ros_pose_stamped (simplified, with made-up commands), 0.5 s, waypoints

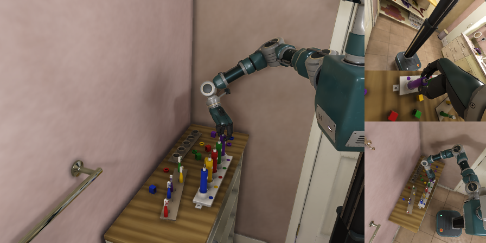R 331 -429 998, 1 -1 -100, -61 80 -1, 25, tips 15 25 124, 24 65 125, 6 65 125, -10 43 56, -22 42 51. Base. Camera 489 792 1703, 2 -89 -46, -100 -3 1
pose: {position: {x: 0.3314, y: -0.4289, z: 0.9976}, orientation: {x: -0.319, y: 0.948, z: -0.006, w: 0.006}}
gripper: {position: 0.0253}
thumb: {thumb_x: 0.0153, thumb_y: 0.0246, thumb_z: 0.1242}
index: {index_x: 0.0238, index_y: 0.0646, index_z: 0.1253}
middle: {middle_x: 0.0059, middle_y: 0.0651, middle_z: 0.1253}
ring: {ring_x: -0.0104, ring_y: 0.0430, ring_z: 0.0556}
little: {little_x: -0.0220, little_y: 0.0419, little_z: 0.0510}
base: {forward: 0.0000, left: 0.0000, turn_left: 0.000}

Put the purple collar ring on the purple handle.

pose: {position: {x: 0.3204, y: -0.4598, z: 1.0577}, orientation: {x: -0.238, y: 0.971, z: -0.007, w: 0.005}}
gripper: {position: 0.0407}
thumb: {thumb_x: 0.0153, thumb_y: 0.0192, thumb_z: 0.1242}
index: {index_x: 0.0238, index_y: 0.0742, index_z: 0.1253}
middle: {middle_x: 0.0059, middle_y: 0.0746, middle_z: 0.1254}
ring: {ring_x: -0.0098, ring_y: 0.0387, ring_z: 0.0629}
little: {little_x: -0.0213, little_y: 0.0393, little_z: 0.0586}
base: {forward: -0.0001, left: -0.0005, turn_left: 0.000}
